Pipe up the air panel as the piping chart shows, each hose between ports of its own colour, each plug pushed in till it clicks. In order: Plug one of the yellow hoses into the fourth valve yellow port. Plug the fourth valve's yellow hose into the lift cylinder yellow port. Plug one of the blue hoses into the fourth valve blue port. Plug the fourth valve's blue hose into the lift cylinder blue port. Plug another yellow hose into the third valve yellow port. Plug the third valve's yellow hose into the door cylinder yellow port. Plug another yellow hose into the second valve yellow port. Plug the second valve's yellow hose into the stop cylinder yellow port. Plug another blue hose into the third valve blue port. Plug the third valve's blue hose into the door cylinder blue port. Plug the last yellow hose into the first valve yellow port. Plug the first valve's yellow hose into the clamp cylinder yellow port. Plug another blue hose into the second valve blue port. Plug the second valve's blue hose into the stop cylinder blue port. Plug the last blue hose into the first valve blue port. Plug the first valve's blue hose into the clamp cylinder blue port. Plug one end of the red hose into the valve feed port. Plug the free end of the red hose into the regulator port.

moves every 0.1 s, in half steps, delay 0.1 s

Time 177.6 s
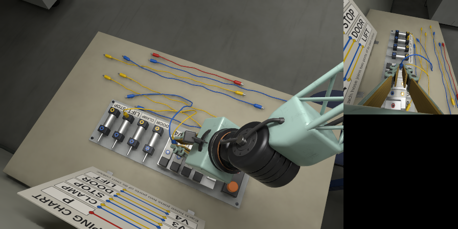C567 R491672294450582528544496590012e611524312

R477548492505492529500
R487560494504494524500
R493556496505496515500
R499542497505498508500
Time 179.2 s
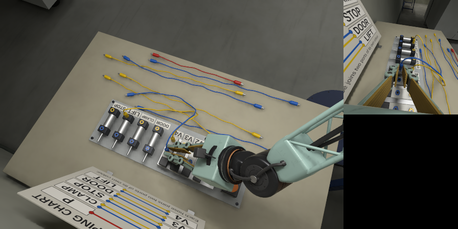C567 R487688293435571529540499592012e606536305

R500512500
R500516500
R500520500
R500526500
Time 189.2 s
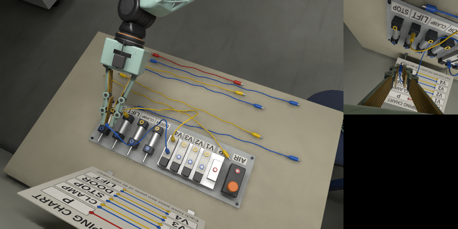C567 R437672317467552421594514469012e570575379

R499572502488512490500
R502544501493508496500
R503518499499504497500
R501508498
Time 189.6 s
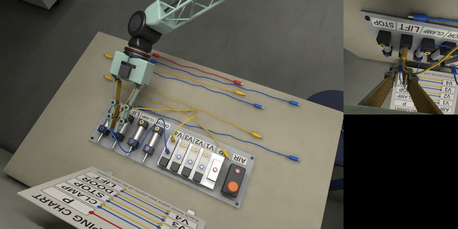C567 R437686317464546419592502460012e568585380

hold
hold
hold
hold
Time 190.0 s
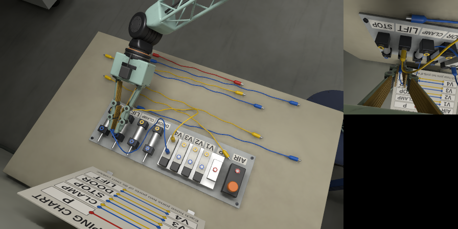C567 R437687317464548420592501460012e568585380

hold
hold
R498506499
R498510499
R498514499
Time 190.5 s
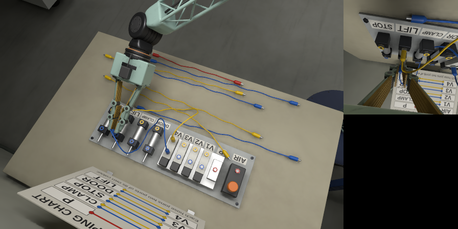C567 R437688317464548420592501460012e567586380

R500512500
R500516500
R500518500
R500522500
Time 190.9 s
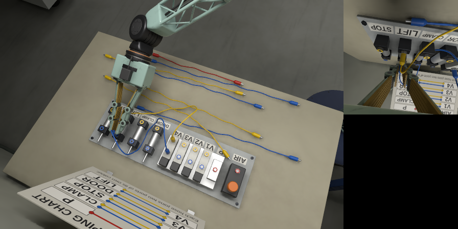C567 R437690317464548420592501460012e567587380

R498526499
R497526501
R500528500
R500528500
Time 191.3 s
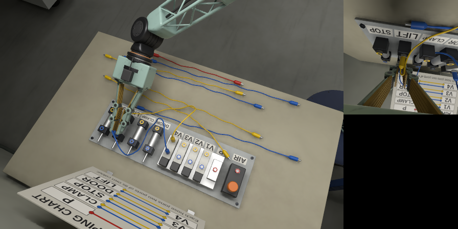C567 R437692317464546419592501460012e567590380

hold
hold
R498510499
R498500499503498499510
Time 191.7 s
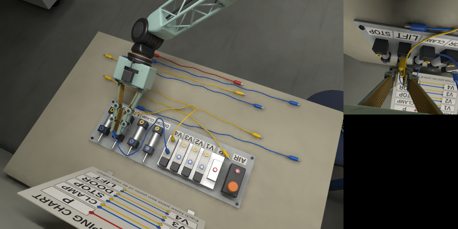C567 R437693317464546419591501460012e567590380

R498498499503498499508
hold
R500500500500500500500
R500500500
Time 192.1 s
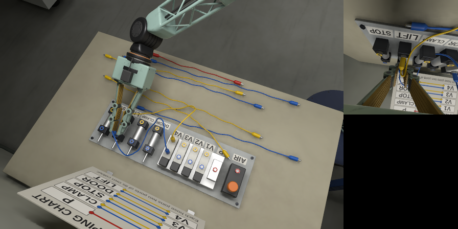C567 R437693317464548420592501460021e567589380

hold
hold
hold
R506486516500496500500
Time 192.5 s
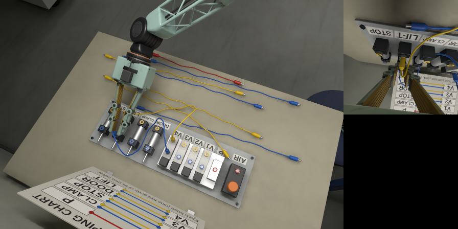C567 R437693317464548420592501460021e567589380

R514468530501492498500
R523442538505482503500
R532426532510472507500
R544420524513466506500
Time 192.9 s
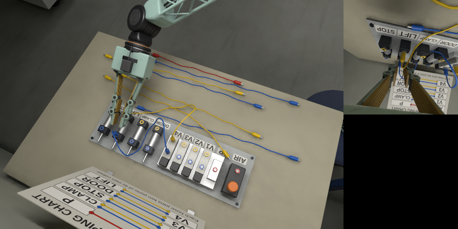C567 R440684323470549418595504468021e568586383

R555420511514466504500
R569426497511468502500
R580434487510470499500
R588446481509470497500
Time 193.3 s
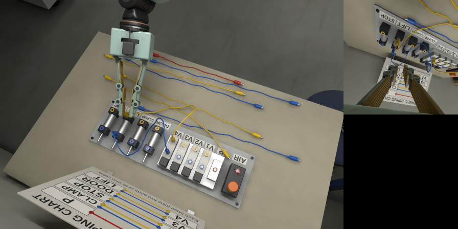C567 R453668324485555418599510489021e571574385

R596458476509472494500
R600472474509472494500
R601480472509472494500
R602492471509474494500
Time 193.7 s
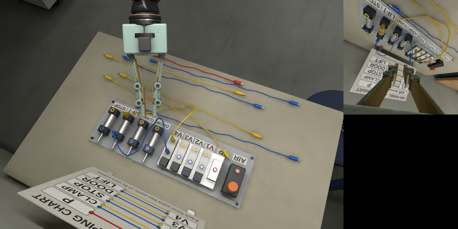C567 R476660319501561421599509508021e579553380

R603504469507474493506
R603514469508472495500
R599522471508472495500
R598530470509472494500
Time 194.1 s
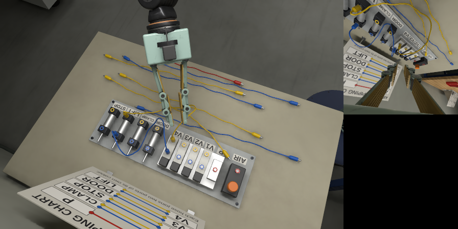C567 R497662312514564425597507524027e584543374

R595542471509472494500
R589554472508470495500
R583562475509470497500
R572574477509472497500
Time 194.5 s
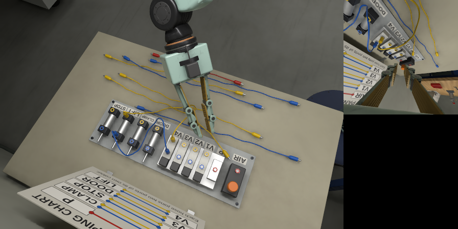C567 R514671307526567431592505540027e585542369

R562584481509474497500
R545592486507478497500
R528588490506484499500
R516568494504490498500
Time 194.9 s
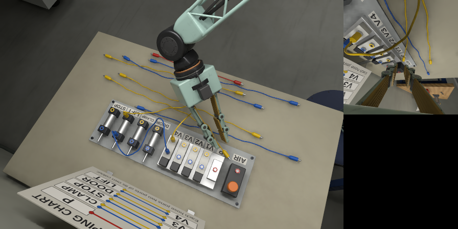C567 R525689304538570439584502554027e581549362

R509542497
R504520500
R502506501502500501500
hold
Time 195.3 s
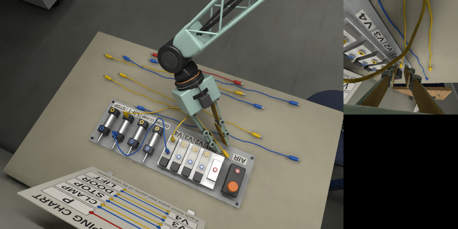C567 R527697303541570441582500557027e578556360

hold
R502512501502502501493
R502524501
R502526501500502500500
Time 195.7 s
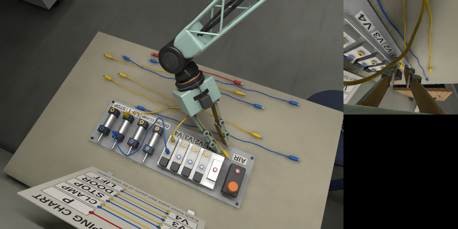C567 R527699303540571442583500556026e578556359

R500520500
R500510500
R500506500
hold
